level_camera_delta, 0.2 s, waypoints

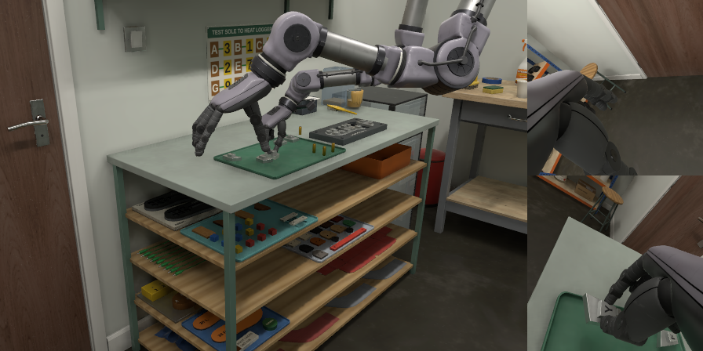R 29 458 1468, -5 100 -4, -87 -6 -49, 5, tips 15 32 124, 21 59 126, 5 45 63, -12 42 56, -28 39 52. L -53 256 837, 0 100 0, 100 0 5, 96, tips 15 12 123, 26 -105 124, 5 -106 125, -16 -106 122, -40 -102 103. Base. Camera 1389, 0 35 94, 100 -1 0

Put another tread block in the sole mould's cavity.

R506500508500505500495t502509498i499491497m500500500r500500501l500499501 L500500500t500500500 B500500500
